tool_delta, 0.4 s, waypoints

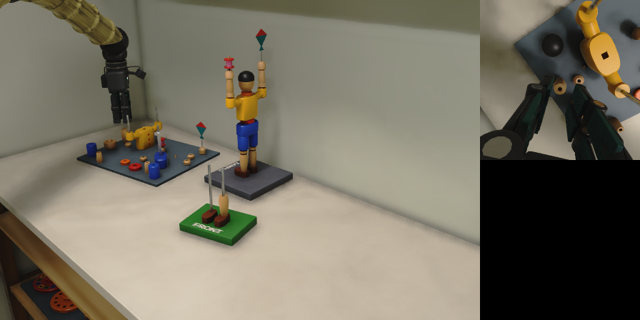R -385 496 1544, 0 100 -2, 8 -2 -100, 28. Base. Camera 598, -1 39 92, 100 3 0

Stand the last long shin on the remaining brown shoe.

R500500547501500500500 B500500500
